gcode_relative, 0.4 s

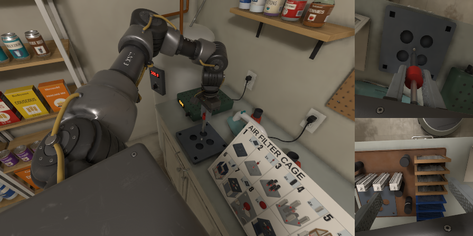R 341 -390 1238, 0 0 -100, 0 100 0, 110. L 531 443 1072, 0 0 -100, 17 98 0, 26. Base. Head 54 43. Camera 99 67 1587, 43 59 -69, 81 -59 0

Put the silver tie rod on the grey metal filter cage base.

T2 G91 G1 X0.0 Y0.5 Z-42.9 A0.0 B0.0 C0.0 S15.1
